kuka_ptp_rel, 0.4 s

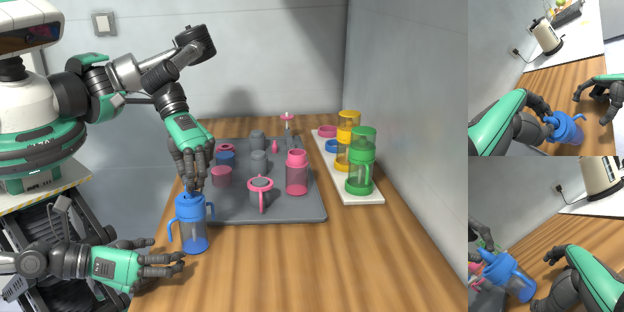R joints 66 48 -77 105 -136 10 -81, 547 27 47, -2 94 -34, 100 3 0, 74, tips 15 2 124, 24 91 125, 6 91 125, -10 40 66, -22 39 60. L joints 131 51 -110 115 76 -61 60, 537 116 154, 3 -3 -100, -98 18 -4, 9, tips 15 -36 124, 24 -62 125, 7 -59 125, -10 -43 56, -22 -42 51. Torso joints 199. Base. Camera 1083 -320 516, -63 66 -41, 74 67 -5

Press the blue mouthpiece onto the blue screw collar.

R: GRIP(74.3)
L: PTP_REL {A1 -0.59, A2 0.09, A3 -0.26, A4 0.28, A5 -0.94, A6 0.43, A7 0.54}
L: GRIP(0.0)
